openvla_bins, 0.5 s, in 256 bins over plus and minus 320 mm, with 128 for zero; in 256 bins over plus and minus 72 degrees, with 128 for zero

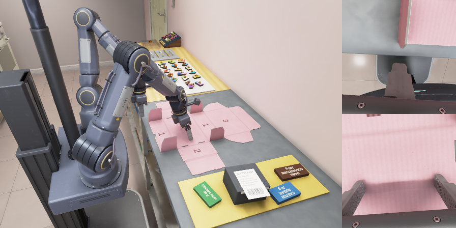R 75 81 1106, 26 75 61, 30 54 -79, 105. L -148 1 1153, 3 87 49, 30 46 -84, 0. Base. Camera 708, 0 -83 -56

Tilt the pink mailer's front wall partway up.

128 128 128 128 128 128 244 136 126 128 129 127 128 0 128 128 128
